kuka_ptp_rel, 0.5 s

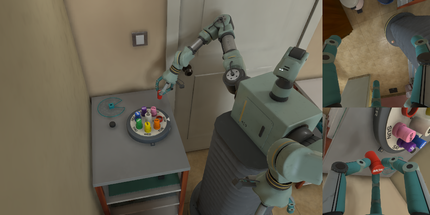R joints 58 121 -88 128 83 -35 30, 267 -553 937, 51 -4 -86, 86 -5 52, 27, tips 0 -22 145, 18 10 145, -20 10 145. L joints -15 130 42 115 -82 111 -81, 337 301 1220, 0 0 -100, 0 -100 0, 142, tips 0 82 147, 71 -41 147, -71 -41 147. Torso joints 371. Base. Camera 725 472 1930, -29 -64 -71, -91 41 0

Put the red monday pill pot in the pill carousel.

R: PTP_REL {A1 -2.83, A2 -8.42, A3 12.40, A4 5.97, A5 6.06, A6 -8.79, A7 -3.85}
R: GRIP(12.0)
L: PTP_REL {A1 0.01, A2 -0.09, A3 0.00, A4 0.16, A5 -0.03, A6 -0.08, A7 0.13}
